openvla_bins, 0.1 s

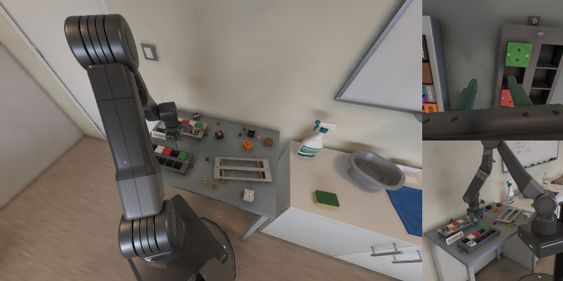R -185 16 851, 0 65 76, -15 75 -64, 52. Base. Head -43 50. Camera 737, 0 -64 -76

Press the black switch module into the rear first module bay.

145 122 133 128 122 122 129 128 128 128 128 128
